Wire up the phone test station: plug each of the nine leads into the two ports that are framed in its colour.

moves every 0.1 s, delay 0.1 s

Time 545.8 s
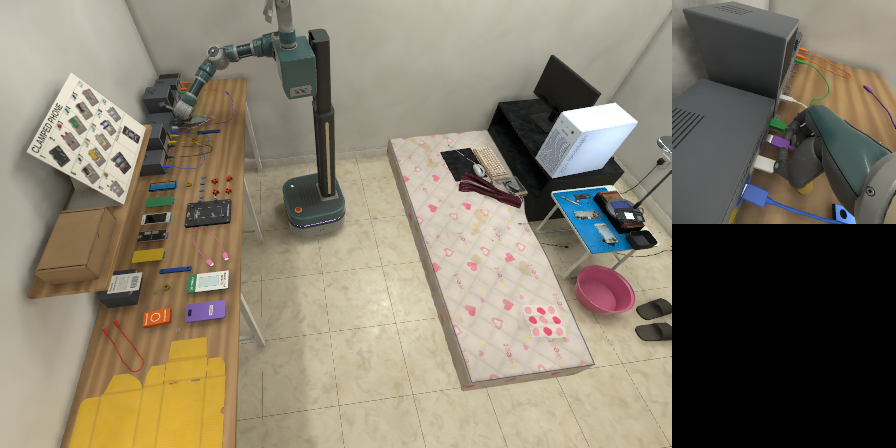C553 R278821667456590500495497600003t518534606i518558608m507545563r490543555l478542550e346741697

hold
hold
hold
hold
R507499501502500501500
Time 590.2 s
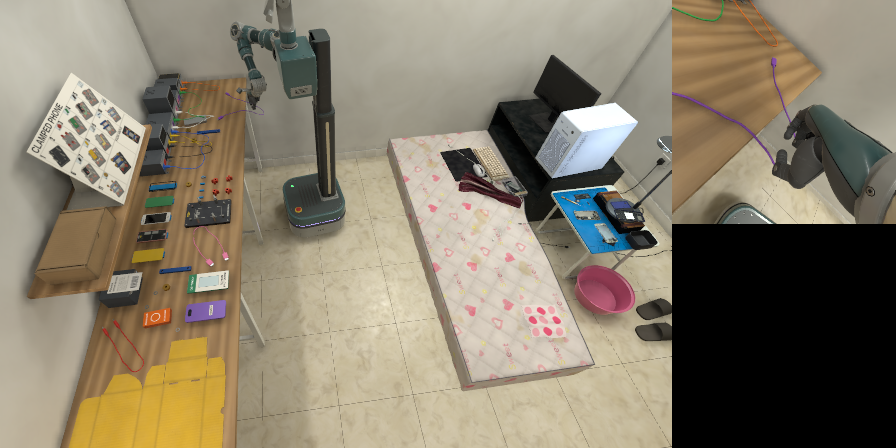C553 R371823711487599495458499591010t517529607i517565608m506544574r490540566l479539560e368737757

R476474485498495506500i500501500
R467476478497493509500
R460483474497492511500
R456493472497491512500e487493484
R455502472497491513500
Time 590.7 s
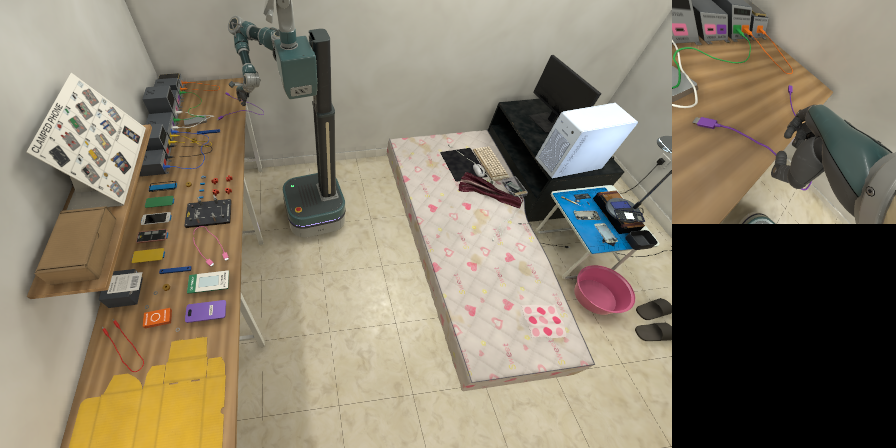C553 R354813701475596489449496586012t517528607i518566608m506544574r490540566l479539560e364732754

R460508473496492512500
R467512478496493510500
R477512485497495507500
R486510491497497504500
R494505495
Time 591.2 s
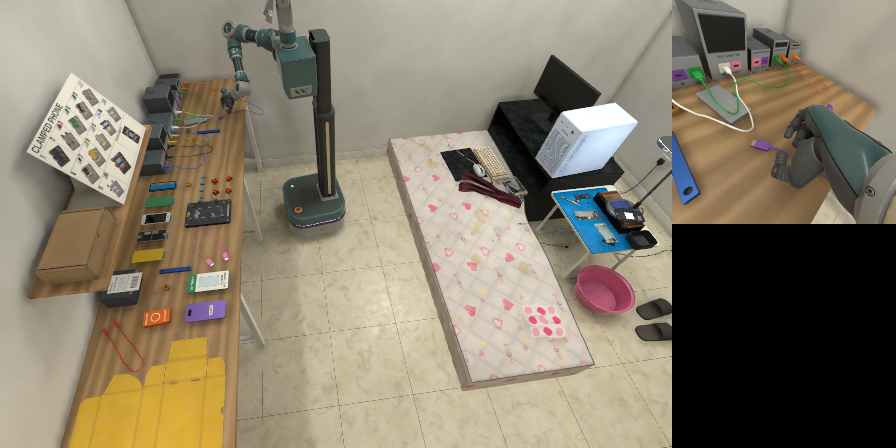C553 R336817690461590480440491580012t517528607i518566608m506544574r490540566l479539560e359734747

hold
hold
hold
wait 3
R497503500500496501500
R494507499500492501500e501494503
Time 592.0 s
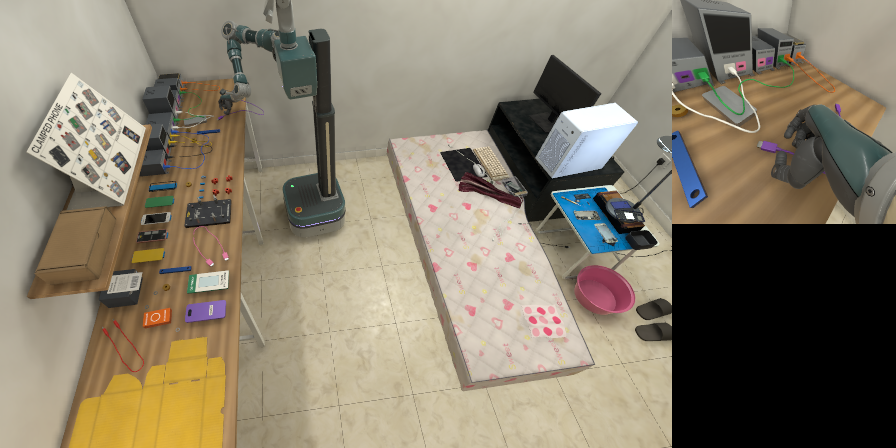C553 R334818690460589478438492578012t517528607i518566608m506544574r490540566l479539560e359734747

R492512499500491500500e491481487
R491514497500492500500e483474474
R493514497501495500500e486484476
R498513498e492497485
R501509500
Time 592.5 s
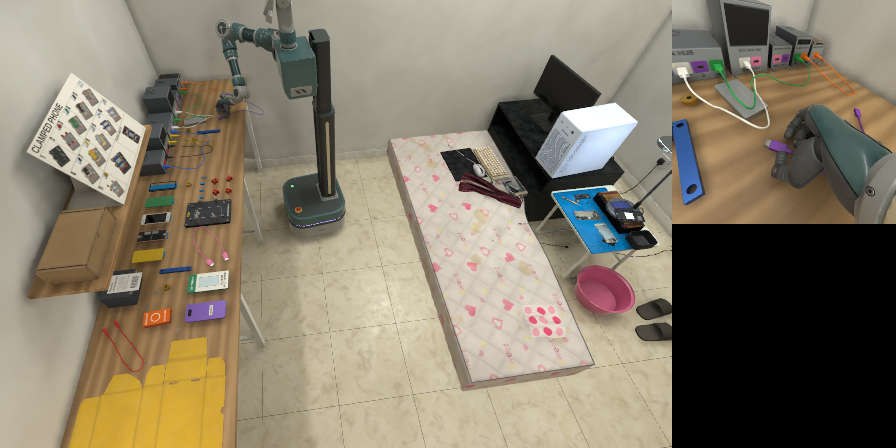C553 R330825689463589474430492571012t517528607i518566608m506544574r490540566l479539560e354728738

R501505500
R501502499
hold
hold
Rt500503500i500497500
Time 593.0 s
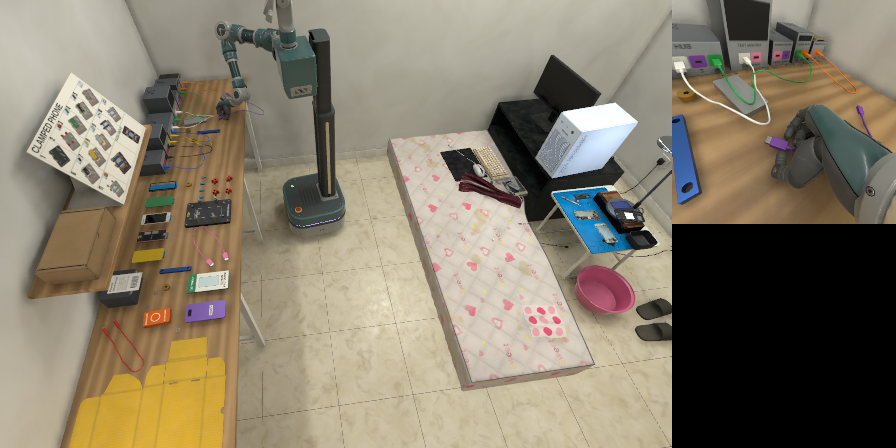C553 R330827689463589474430492571012t517528607i518566608m506544574r490540566l479539560e354729737

Rt500505500i500495500
hold
Ri501495500
Rt500502500i501495500
Rt500499499i500498499
Rt501505496i501494496m500500498r500500498l500500498
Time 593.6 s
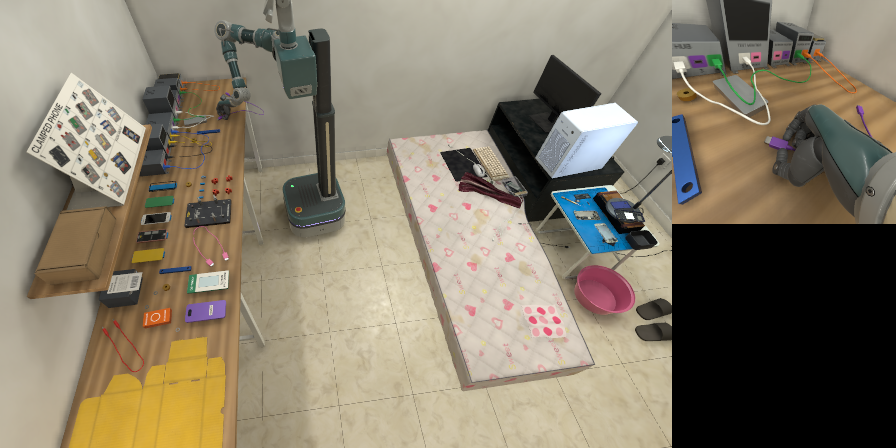C553 R330827689463589474430492571005t517532607i518560609m506544574r490540566l479539560e354729737

Rt501510493i502490493m500500497r500500497l501500497
Rt501512494i502489494m500500497
Rt501513494i502487494m500500497r500500497l501501497
Rt501514493m500500497r500500497
Ri503487493m500500497l501500498
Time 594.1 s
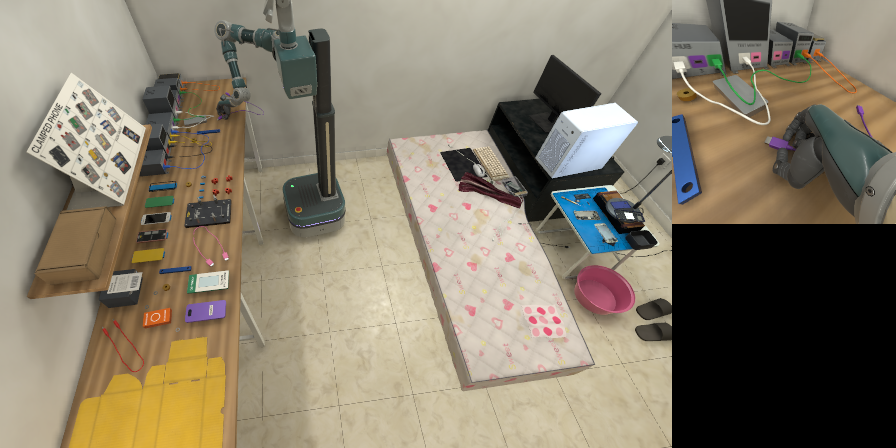C553 R330827689463589474430492571004t518533606i518559608m506544570r490540562l479540556e354729737

Rm500500497r500500497l500500498
hold
Ri499487492m500500497r500501497l500500498
hold
Rt503513493m500500497r500501498l500501498
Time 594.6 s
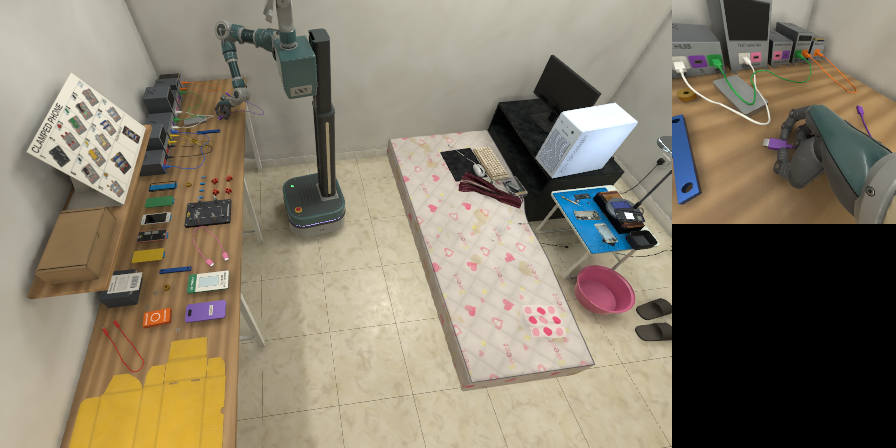C553 R330827689463589474430492571003t517533606i522559608m506544565r490541558l479540553e354729737

hold
hold
Rm500501499r500501499l500501499
hold
hold
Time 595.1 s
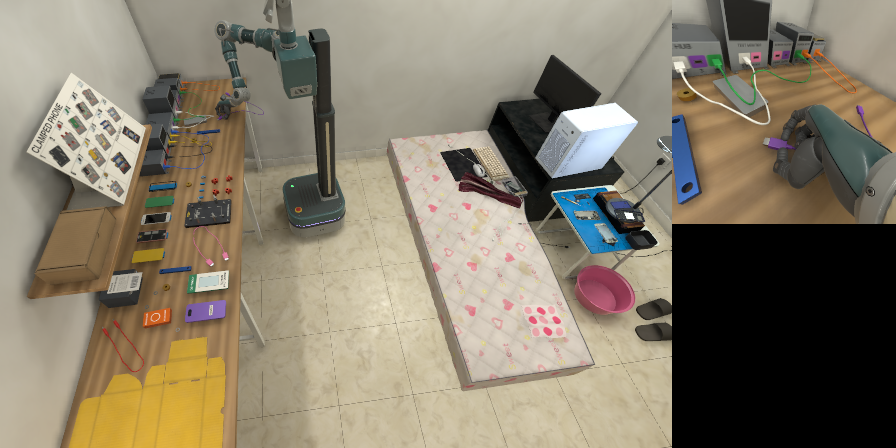C553 R330827689463589474430492571004t518533606i521559608m506545563r490542556l478541551e354729737

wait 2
Rt503512494r499501500
Rt501505498i499494497
Rt499500500i500501500r500499500
Rt499499500r501499500
Rt500498500i501502500
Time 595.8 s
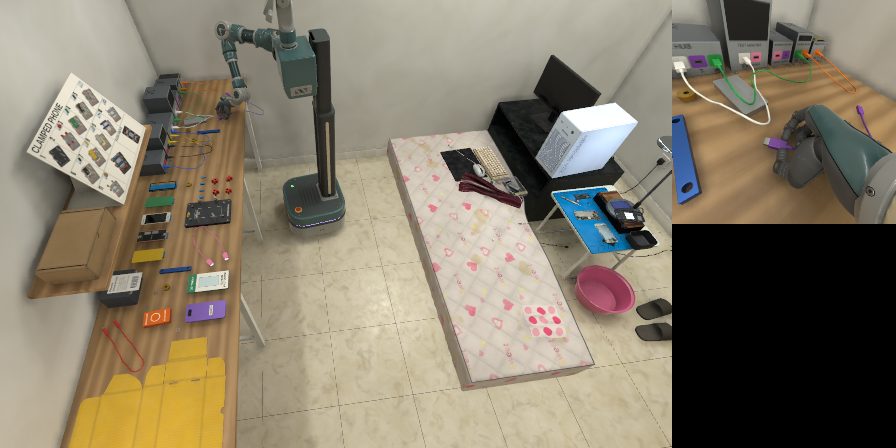C553 R330827689463589474430492571005t517533607i521561609m506545563r490542556l478541551e354729737

Rt500497500i500502500
Rt500497500i500502500
Ri499503500m500499502r500500501l500499501
Rt500500499i498502500m500499506r500498503l500499503
Rt500501500m500498507r499499506l501498506
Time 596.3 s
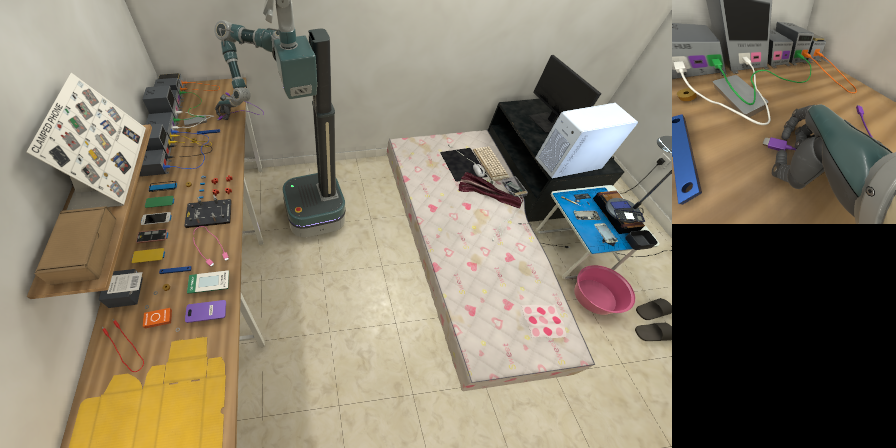C553 R330827689463589474430492571010t517529606i520564609m506544565r491541557l478541552e354729737

Ri498500499m500499507r499499504
Rm500500506r500500503
Rr500500502l500500502
Ri499500500r500500502
Rr500500502l500500502
Rr500500502
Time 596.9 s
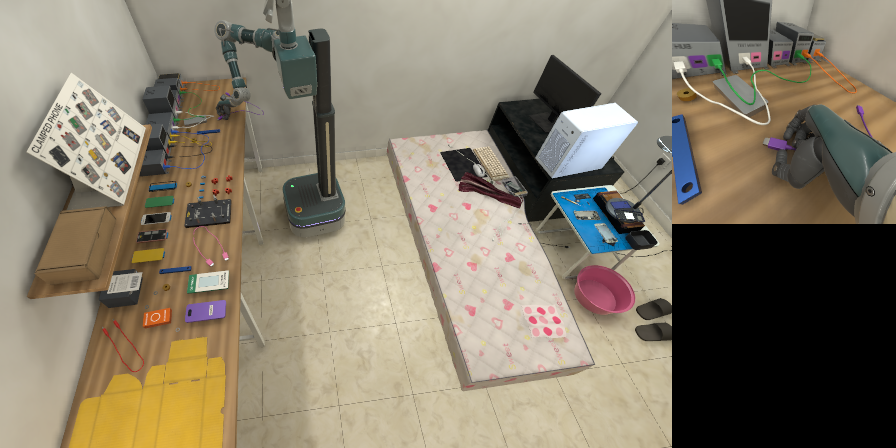C553 R330827689463589474430492571009t517530607i518564608m506543574r490540564l478539558e354729737

Rr500500502l500500502
Rr500500502
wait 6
Rt500505500i501495500
hold
Ri501495500
Rt500500498i500498498
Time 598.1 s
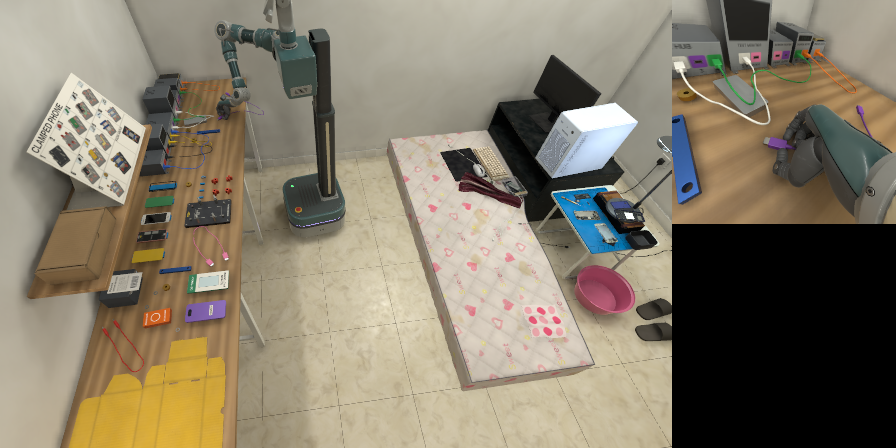C553 R330827689463589474430492571005t517533607i518561608m506543574r490540566l478539560e354729737

Rt501506496i501493496m500500498r500500498l501500498
Rt502512493i502488493m500500497r500500497
Rt502514493i503488493m500500497l501500497
Rt502515492i503487493m500500497r500500497
Rt501515492i502486493m500500497r500500497l501500497
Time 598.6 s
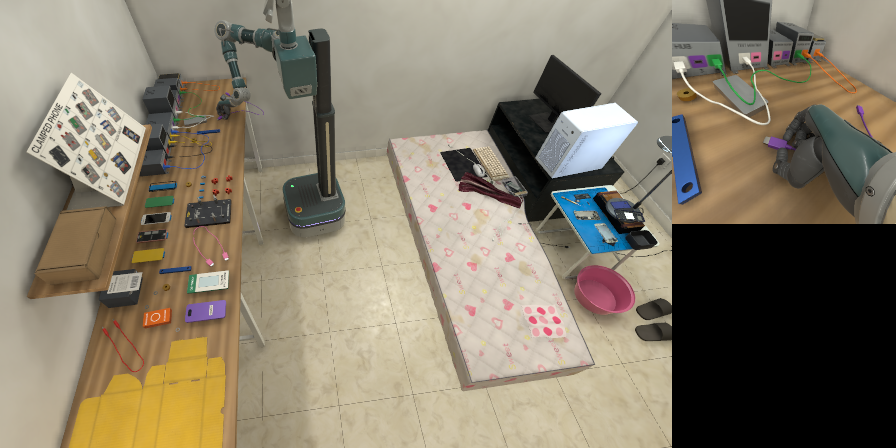C553 R330827689463589474430492571004t518533606i521560607m507544571r490540563l479539557e354729737

Rm500500497r500500497
Rm500500497r500500497l500500498
Rt503515492m500500497r500500497l500500498
hold
Rt505515491i495487491m500500497r500501498l500501498
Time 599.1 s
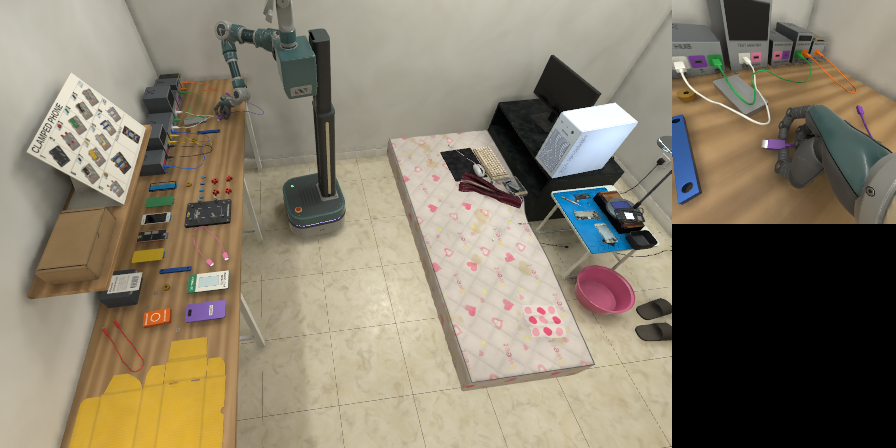C553 R330827689463589474430492571002t516534607i526558608m507544566r491540559l479539553e354729737

hold
hold
Rm500501499r499501499l500501499
hold
hold
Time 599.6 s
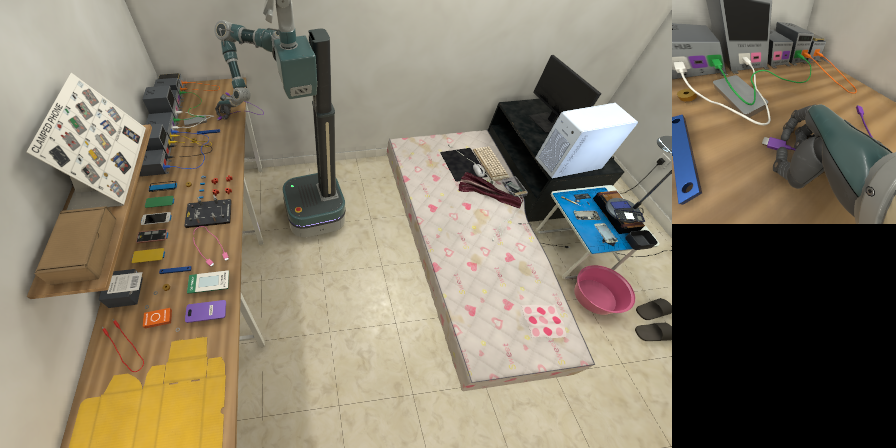C553 R330827689463589474430492571003t519534607i521560608m507544563r490541557l479541552e354728737

Rr500501499l500501499
Rt503513492i500487492
Rt502512493i499488493r500502499
Rt502511494i499489494
Rt502510495i499490495
